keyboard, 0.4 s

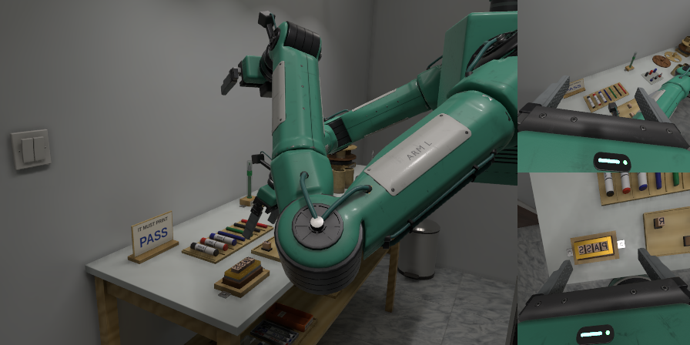R 8 376 960, -36 91 22, 53 0 85, 110. L -16 41 913, -38 39 84, 92 6 39, 110. Camera 1377, 0 24 97, 100 -1 0

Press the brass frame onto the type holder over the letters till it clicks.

R> d36 r8 w8
